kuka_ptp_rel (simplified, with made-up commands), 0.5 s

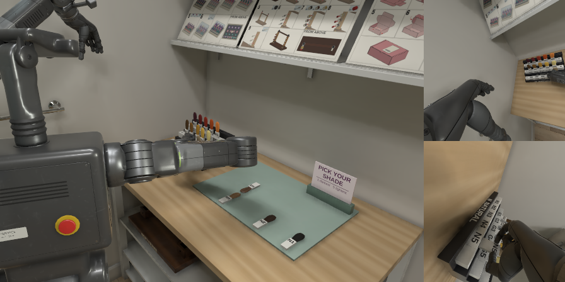R joints 63 80 -77 111 -3 -60 22, 528 -531 87, 35 -87 -34, 93 37 0, 10, tips 18 29 107, 18 64 108, 7 45 63, -10 43 55, -22 42 51. L joints 136 -9 -69 39 89 -90 24, 512 -123 508, 7 -4 -100, -86 50 -8, 96, tips 15 12 123, 21 -106 124, 4 -106 125, -13 -107 122, -28 -104 102. Torso joints 222. Base. Camera -660 -179 650, 87 -30 -39, -31 -95 3

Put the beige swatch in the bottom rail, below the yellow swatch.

R: PTP_REL {A1 -1.25, A2 -0.62, A3 -0.44, A4 -0.80, A5 -1.78, A6 0.14, A7 1.67}
R: GRIP(0.0)
